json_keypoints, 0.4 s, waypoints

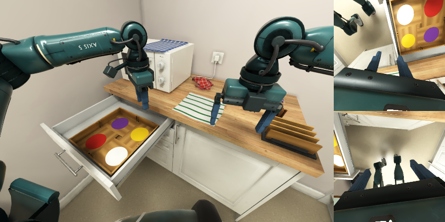R 404 -97 349, 0 0 -100, 0 -100 0, 110. L 452 205 339, 0 1 -100, 72 70 1, 45. Base. Head 15 38. Camera 112 24 590, 76 20 -61, 26 -97 0
{"right": {"points": [404.3, -97.2, 469.3, 404.5, -32.2, 349.3, 404.4, -162.2, 349.3]}, "left": {"points": [451.8, 204.2, 459.3, 475.4, 227.6, 339.5, 428.8, 182.4, 339.1]}, "base": [0.0, 0.0, 0.000], "head": [0.261, 0.662]}

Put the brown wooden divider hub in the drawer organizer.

{"right": {"points": [404.9, -98.2, 468.9, 404.9, -33.1, 349.0, 404.8, -163.1, 348.9]}, "left": {"points": [452.3, 203.1, 459.3, 475.9, 226.6, 339.5, 429.3, 181.4, 339.1]}, "base": [74.1, -53.2, -0.168]}
